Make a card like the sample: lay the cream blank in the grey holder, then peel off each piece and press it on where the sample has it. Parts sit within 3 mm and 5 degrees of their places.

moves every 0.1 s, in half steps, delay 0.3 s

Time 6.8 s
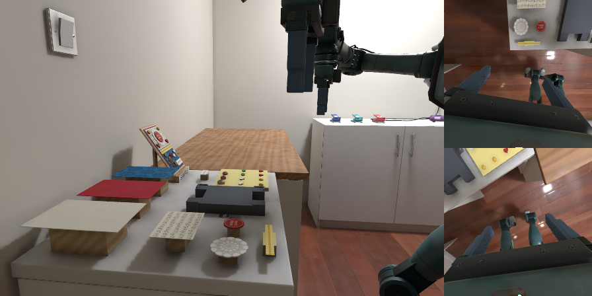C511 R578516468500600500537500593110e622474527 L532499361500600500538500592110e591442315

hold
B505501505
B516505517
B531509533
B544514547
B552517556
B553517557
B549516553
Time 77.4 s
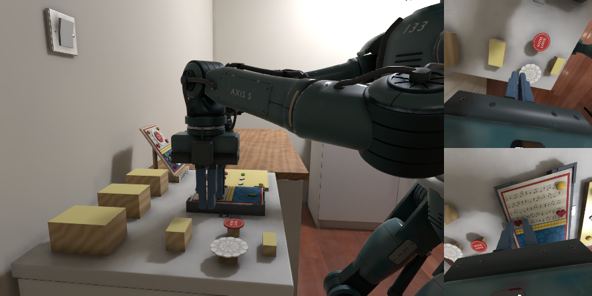C511 R502562422500600500515500599020e548497480 L496550374500600500599500487004e547506321

R500506500
R500510500
R500508500
hold
hold
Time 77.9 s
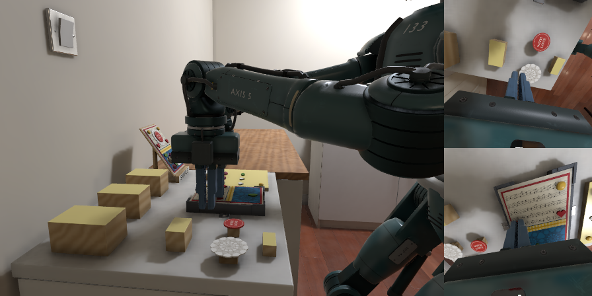C511 R502562422500600500515500599003e549497480 L496550374500600500599500487004e547506321

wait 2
R500498500
R502490502
R512482516
R529478536500500500520
R551488564
R570500585500498500500
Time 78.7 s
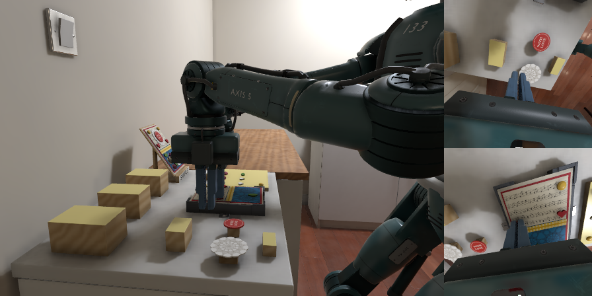C511 R502562422500600500515500599003e548497480 L496550374500600500599500487004e547507321

R580508596
R582508598500498498500
R579510594500498498500
R575512589
R555514565
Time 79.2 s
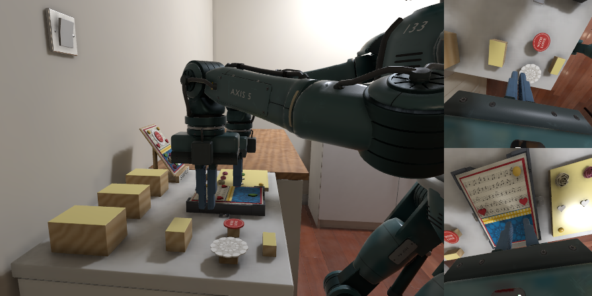C511 R516560440499600500514500599023e555495504 L496550375500600500599500487004e547506321

R534516540
R515512518
R507506507
hold
hold
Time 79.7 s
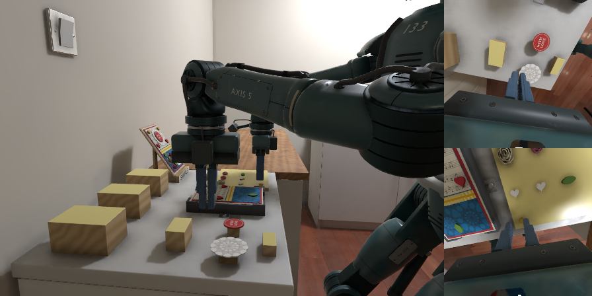C511 R532563459499600499513501599023e568495524 L496550375500600500599500487004e547506321

hold
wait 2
R500514502500498500500
R500528502502498500500
R502526500
R500514500
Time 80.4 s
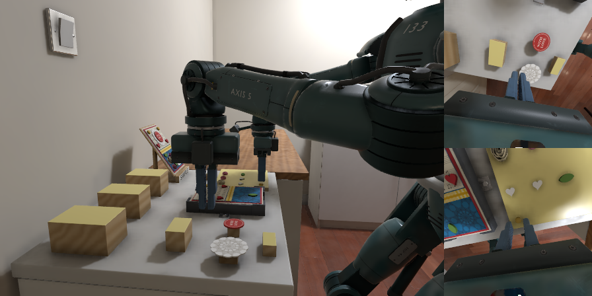C511 R533563460500600500513500599023e569496525 L496550374500600500599500487004e547506321

hold
R500502500500500500486
hold
hold
hold
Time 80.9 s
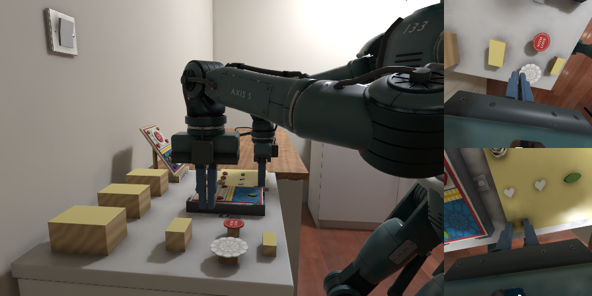C511 R533568460500600500512500599023e569498524 L496550374500600500599500487004e547506321

R500498500 L502502498
R495478497 L509514493e507498489
R484458488 L518528487500500500540
R452460462 L532544480500500500540
R423474436 L539552473500500500540
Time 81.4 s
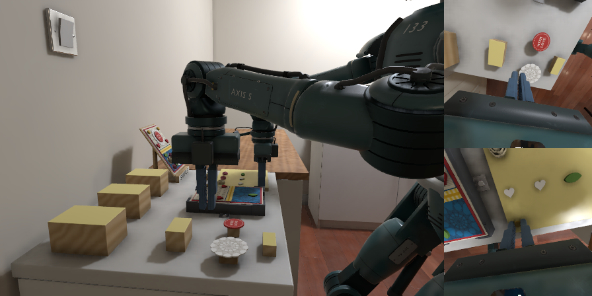C511 R533567460500600501513499599013e569498524 L497550374500600500599500487004e547507321

R407484422 L531542476500500500540
R404488420 L522522485500500500540
R405488422498502502500 L513508494500500500540
R407490424 L505504495500500500534
R409492426
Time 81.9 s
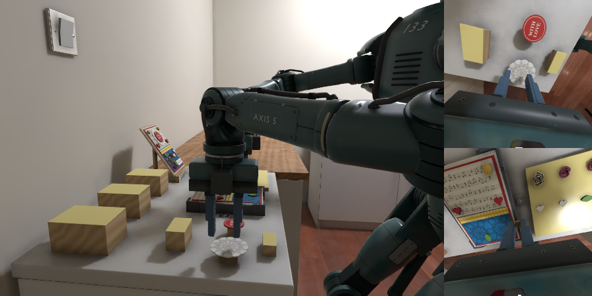C511 R516560446501600501513499599013e558495511 L505561369500600500599500487037e554509314

R416496431
R437504450
R461510469
R480510487
R491506495
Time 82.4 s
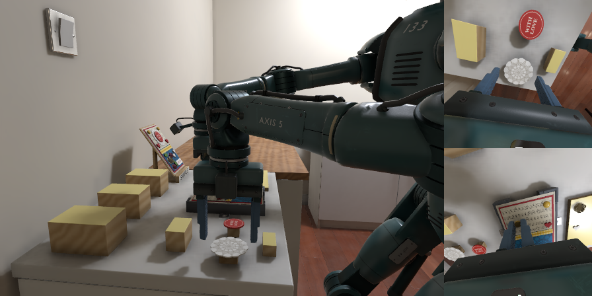C511 R493558426501600500513500599013e548494480 L506561368500600500599500487075e555510312

R496504499
hold
R500500500
hold
hold
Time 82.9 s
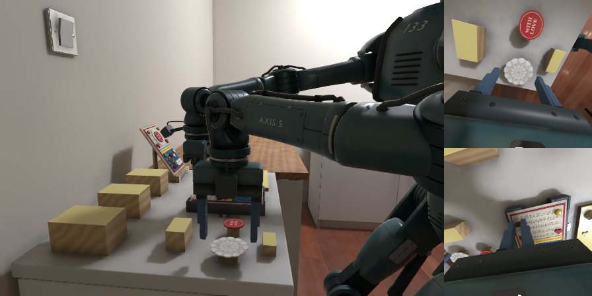C511 R489559423500600500513500599013e548494470 L506561368500600500599500487075e555510312

R500514500 L502516500
R500526500 L502528500500500498500
R500524500 L502524500
R500510500 L500510500
R500502500
R500500500500500500510 L500502500
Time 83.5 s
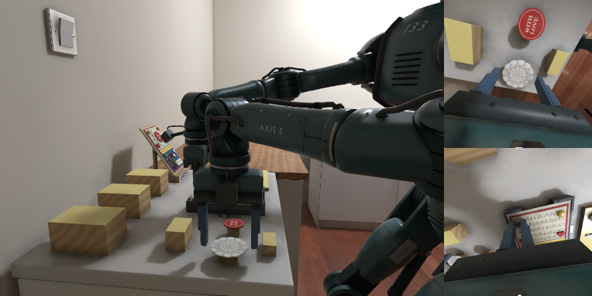C511 R489563423500600500513500599013e548496469 L506565368501600500599499487075e556511313

R498500500500500500505
R500500500 L500500500
hold
L500498500500500500485
R500492500
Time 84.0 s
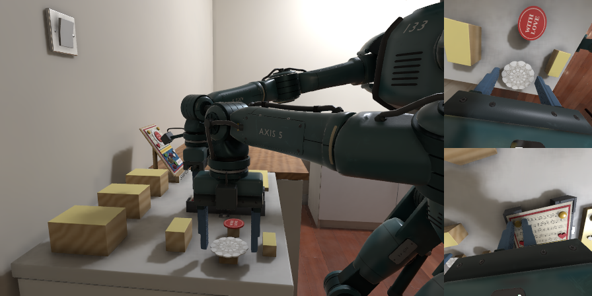C511 R489563423500600500513500599018e548496468 L506566368501600500599499487075e556511313

R500484500 L500500500
hold
R500494500
hold
R500500500500500500489
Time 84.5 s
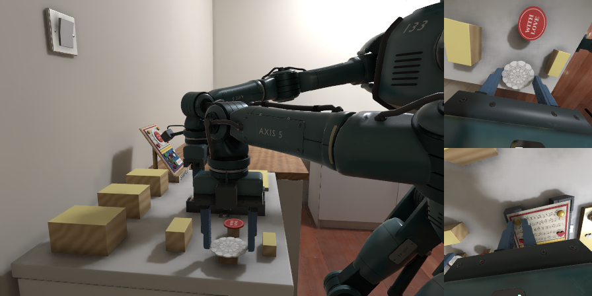C511 R489561423499600500513500599018e548496469 L506566368501600500599499487065e556511313

hold
hold
hold
R500504500
R500508500
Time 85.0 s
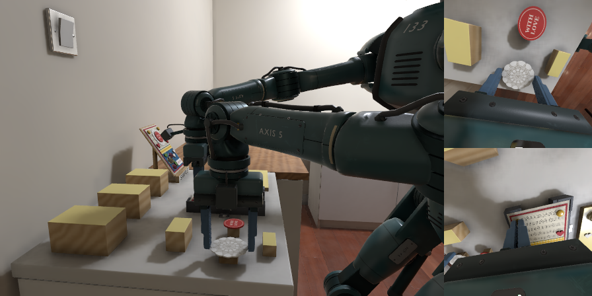C511 R489561423499600500513500599003e548495469 L506566368501600500599499487065e556511313

R500510500
hold
hold
hold
hold
hold
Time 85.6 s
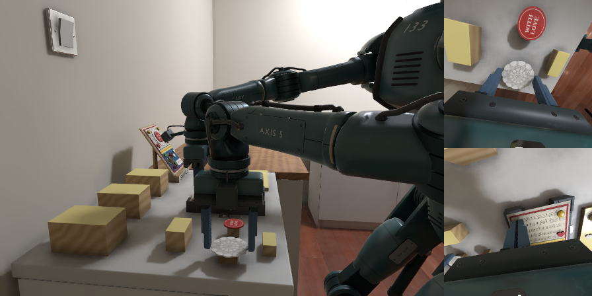C511 R489562423499600500513500599003e548496469 L506566368501600500599499487065e556511313

R500498500
R500490502 L499498504
R508478513 L497484521
R518470532500500500522 L494470543
R537482566 L489472582
R553500592 L485484615
R561510605 L484490631
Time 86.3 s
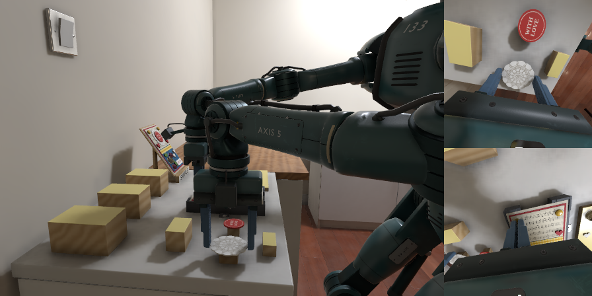C511 R490560424499600500513500599003e548495471 L506565370501600500599499487065e555511314

R563510606 L482492632500500502500
R563508606 L484492631
R565510606 L484492631
R562514603 L483492629
R557516593 L486496619
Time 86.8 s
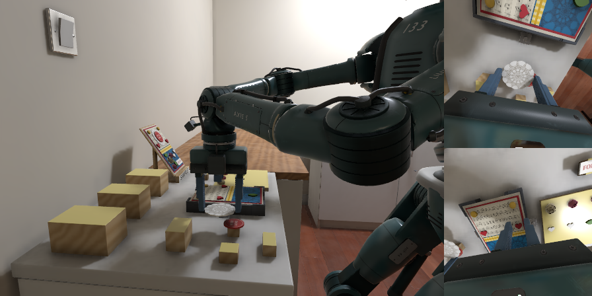C511 R503559447499600500513500599025e554494502 L501560399501600500599499487065e543513337

R541516567 L490502588
R524514541 L491508556
R511510519 L493508525
R505506507 L497504510
R502502502
